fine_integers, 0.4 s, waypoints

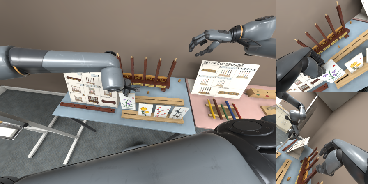R 499 -401 450, 24 42 -87, 43 76 48, 31, tips 17 23 124, 26 70 124, 6 70 124, -13 40 67. L 424 -14 277, -11 4 -99, -95 30 11, 0, tips 16 -40 123, 24 -55 124, 6 -54 125, -13 -42 57. Base. Head -12 55. Camera 120 -15 723, 56 -12 -82, -21 -98 0
49943,-40068,45012,7424,28235,7268,3059,1652,2306,12357,2563,7007,12444,560,7024,12447,-1309,4011,6680,42440,-1416,27749,18150,-24781,-1429,0,1630,-3952,12320,2420,-5490,12425,560,-5446,12453,-1345,-4179,5719,0,0,0,-2082,9602

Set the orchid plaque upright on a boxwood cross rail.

49903,-40127,45306,7587,28278,7482,3063,1662,2328,12353,2580,7054,12447,560,7028,12443,-1329,4013,6662,42468,-1424,28419,18136,-24768,-1468,0,2168,-7219,10635,2318,-3878,11674,560,-3776,11556,-1336,-4215,5641,2,0,0,-2087,9602
